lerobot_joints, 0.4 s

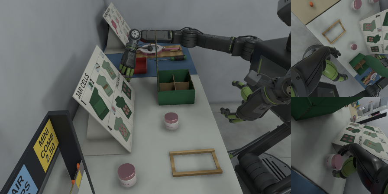R joints 96 43 -87 37 127 -74 -103, 659 -369 871, 46 -4 -89, 8 100 0, 63, tips 15 8 124, 23 86 125, 6 86 125, -10 40 66, -21 39 59. L joints 105 71 -68 110 126 -83 126, 396 188 1045, 0 -97 -26, -36 -24 90, 72, tips 15 -3 125, 24 -90 125, 6 -90 125, -10 -40 66, -21 -39 60. Torso joints 233. Base. Camera 749 700 1453, -15 -82 -56, -97 22 -7
{"right_j1.pos": 95.6, "right_j2.pos": 42.6, "right_j3.pos": -87.4, "right_j4.pos": 37.2, "right_j5.pos": 126.5, "right_j6.pos": -74.4, "right_j7.pos": -103.4, "right_grip.pos": 66, "right_thumb_x.pos": 14.7, "right_thumb_y.pos": 7.8, "right_thumb_z.pos": 124.1, "right_index_x.pos": 23.3, "right_index_y.pos": 85.7, "right_index_z.pos": 125.2, "right_middle_x.pos": 6.3, "right_middle_y.pos": 86.0, "right_middle_z.pos": 124.9, "right_ring_x.pos": -9.7, "right_ring_y.pos": 40.3, "right_ring_z.pos": 65.9, "right_little_x.pos": -21.1, "right_little_y.pos": 38.9, "right_little_z.pos": 59.2, "left_j1.pos": 104.5, "left_j2.pos": 71.5, "left_j3.pos": -68.3, "left_j4.pos": 110.1, "left_j5.pos": 125.7, "left_j6.pos": -82.6, "left_j7.pos": 125.9, "left_grip.pos": 75, "left_thumb_x.pos": 14.8, "left_thumb_y.pos": -3.4, "left_thumb_z.pos": 124.5, "left_index_x.pos": 23.7, "left_index_y.pos": -90.3, "left_index_z.pos": 125.2, "left_middle_x.pos": 6.1, "left_middle_y.pos": -90.3, "left_middle_z.pos": 125.3, "left_ring_x.pos": -10.1, "left_ring_y.pos": -40.2, "left_ring_z.pos": 66.0, "left_little_x.pos": -21.5, "left_little_y.pos": -38.6, "left_little_z.pos": 59.9, "t1.pos": 233.4, "forward.pos": 0.0, "left.pos": 0.0, "turn_left.pos": 0.0}

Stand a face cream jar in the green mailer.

{"right_j1.pos": 95.3, "right_j2.pos": 42.6, "right_j3.pos": -87.3, "right_j4.pos": 37.2, "right_j5.pos": 126.5, "right_j6.pos": -74.3, "right_j7.pos": -103.5, "right_grip.pos": 59, "right_thumb_x.pos": 14.7, "right_thumb_y.pos": 13.8, "right_thumb_z.pos": 124.1, "right_index_x.pos": 23.3, "right_index_y.pos": 80.7, "right_index_z.pos": 125.2, "right_middle_x.pos": 6.3, "right_middle_y.pos": 81.0, "right_middle_z.pos": 124.9, "right_ring_x.pos": -9.8, "right_ring_y.pos": 40.4, "right_ring_z.pos": 65.2, "right_little_x.pos": -20.9, "right_little_y.pos": 39.1, "right_little_z.pos": 58.5, "left_j1.pos": 104.5, "left_j2.pos": 71.5, "left_j3.pos": -68.3, "left_j4.pos": 110.1, "left_j5.pos": 125.7, "left_j6.pos": -82.6, "left_j7.pos": 125.9, "left_grip.pos": 75, "left_thumb_x.pos": 14.8, "left_thumb_y.pos": -3.7, "left_thumb_z.pos": 124.5, "left_index_x.pos": 23.7, "left_index_y.pos": -90.5, "left_index_z.pos": 125.2, "left_middle_x.pos": 6.1, "left_middle_y.pos": -90.5, "left_middle_z.pos": 125.3, "left_ring_x.pos": -10.1, "left_ring_y.pos": -40.3, "left_ring_z.pos": 66.0, "left_little_x.pos": -21.2, "left_little_y.pos": -38.6, "left_little_z.pos": 60.0, "t1.pos": 233.4, "forward.pos": 0.2, "left.pos": 0.1, "turn_left.pos": 0.0}
